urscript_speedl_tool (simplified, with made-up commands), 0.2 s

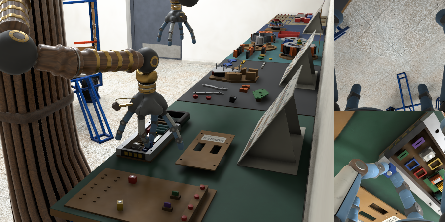R -67 554 1201, 0 100 0, 36 0 93, 10, tips 0 -14 178, 117 0 177, 0 15 179, -115 0 177. L 52 403 2316, 0 100 0, -35 0 -94, 195, tips 0 110 179, 110 0 179, 0 -110 179, -110 0 179. Base. Camera 619, 0 35 94, 100 1 0

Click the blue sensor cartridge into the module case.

right: speedl(in_tool([0.092, 0.147, 0.023, 0.00, 0.00, 0.09]), a=5)
right: rq_move(255)
right: set_thumb([0.000, 0.000, 0.000])
right: set_index([0.000, 0.000, 0.000])
right: set_middle([0.000, 0.000, 0.000])
right: set_ring([0.000, 0.000, 0.000])
left: speedl(in_tool([0.000, 0.000, 0.000, 0.00, 0.00, 0.00]), a=5)
left: rq_move(0)
left: set_thumb([0.000, 0.000, 0.000])
left: set_index([0.000, 0.000, 0.000])
left: set_middle([0.000, 0.000, 0.000])
left: set_ring([0.000, 0.000, 0.000])
set_base([0.000, 0.000, 0.00])
